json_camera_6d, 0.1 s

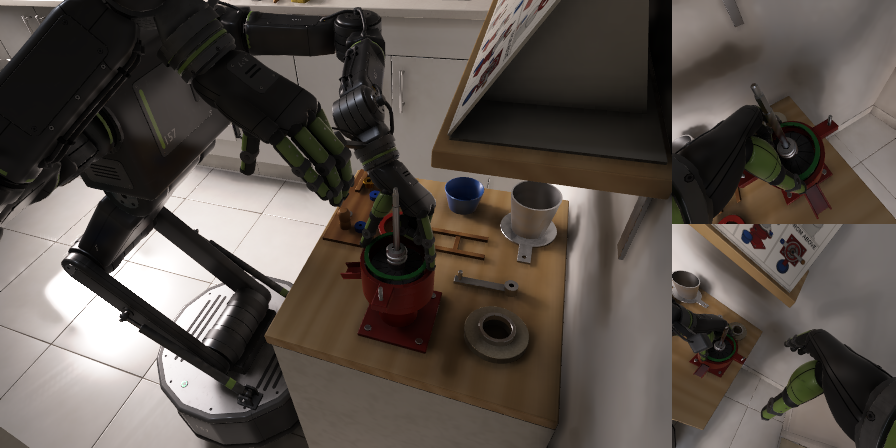R -46 -55 499, 10 73 68, 92 18 -33, 96, tips 15 -12 123, 21 106 124, 4 106 125, -13 107 122, -28 104 102. L 97 43 717, -10 91 40, -86 -28 43, 68, tips 15 10 124, 15 -102 124, 6 -44 67, -10 -42 59, -22 -40 53. Base. Camera 686, -10 -73 -68
{"right": {"position": [-0.046, -0.055, 0.499], "rotation": [0.367, -0.662, 0.654, 0.925, 0.183, -0.334], "gripper": 0.096, "thumb": [0.015, -0.012, 0.123], "index": [0.021, 0.106, 0.124], "middle": [0.004, 0.106, 0.125], "ring": [-0.013, 0.107, 0.122], "little": [-0.028, 0.104, 0.102]}, "left": {"position": [0.097, 0.043, 0.717], "rotation": [-0.508, 0.302, -0.807, -0.855, -0.285, 0.433], "gripper": 0.068, "thumb": [0.015, 0.010, 0.124], "index": [0.015, -0.102, 0.124], "middle": [0.006, -0.044, 0.067], "ring": [-0.010, -0.042, 0.059], "little": [-0.022, -0.040, 0.053]}, "base": [0.000, 0.000, 0.000]}

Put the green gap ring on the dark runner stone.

{"right": {"position": [-0.046, -0.055, 0.499], "rotation": [0.367, -0.662, 0.653, 0.925, 0.183, -0.334], "gripper": 0.096, "thumb": [0.015, -0.012, 0.123], "index": [0.021, 0.106, 0.124], "middle": [0.004, 0.106, 0.125], "ring": [-0.013, 0.107, 0.122], "little": [-0.028, 0.104, 0.102]}, "left": {"position": [0.097, 0.043, 0.717], "rotation": [-0.509, 0.301, -0.806, -0.855, -0.285, 0.433], "gripper": 0.066, "thumb": [0.015, 0.009, 0.124], "index": [0.015, -0.102, 0.125], "middle": [0.006, -0.044, 0.067], "ring": [-0.010, -0.041, 0.060], "little": [-0.021, -0.040, 0.054]}, "base": [0.000, 0.000, 0.000]}
